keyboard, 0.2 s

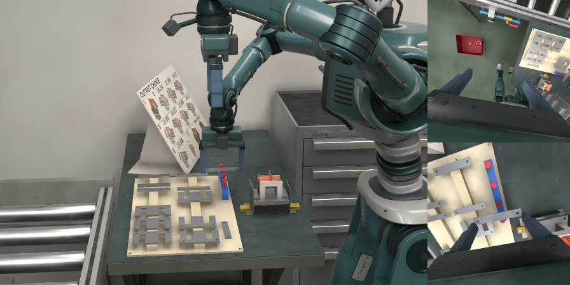R 15 701 1886, -1 100 7, 100 0 4, 95. L -2 346 1354, 0 100 0, -7 0 100, 110. Base. Camera 788, 0 31 95, 100 1 0

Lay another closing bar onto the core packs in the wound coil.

R> d19 r4 s41 e1 x9
